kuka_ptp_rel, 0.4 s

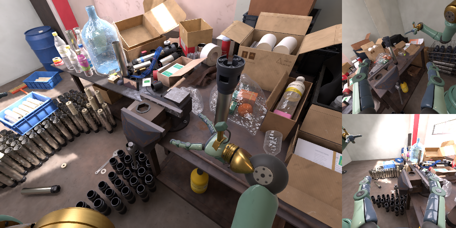R joints -19 31 67 120 119 -79 41, 258 -352 1117, 79 61 -7, 61 -79 3, 83, tips 0 -49 96, 0 49 97. L joints 38 36 -7 108 -58 78 -155, 364 96 1168, -4 -100 -7, -93 6 -35, 83, tips 0 50 96, 0 -49 97. Torso joints 423. Camera 6 -299 1425, 71 -4 -71, -14 -99 -8

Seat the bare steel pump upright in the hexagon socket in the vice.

R: PTP_REL {A1 0.36, A2 0.15, A3 0.24, A4 0.19, A5 0.02, A6 -0.10, A7 0.53}
L: PTP_REL {A1 0.31, A2 -0.48, A3 0.57, A4 0.34, A5 -0.43, A6 0.39, A7 0.86}
SET_torso({t1 -10.4})
